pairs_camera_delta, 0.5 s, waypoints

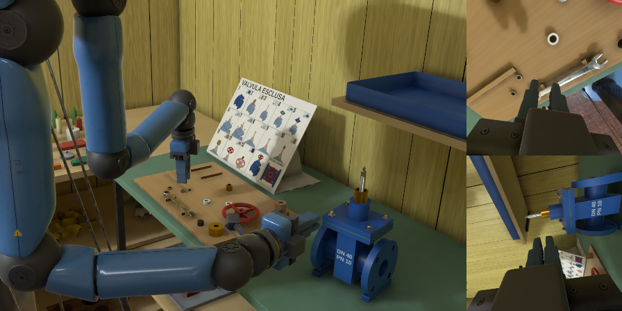R 150 128 1039, 69 -25 68, -2 93 36, 7. L -145 63 1561, -2 93 36, -20 35 -92, 21. Base. Camera 1497, 2 -93 -37

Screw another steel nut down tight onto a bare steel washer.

R: position x=+0 y=+3 z=+2 rotation rx=+0.0 ry=+0.1 rz=+0.0 grip=+2 | L: position x=-53 y=-5 z=+72 rotation rx=+0.8 ry=-13.5 rz=-5.0
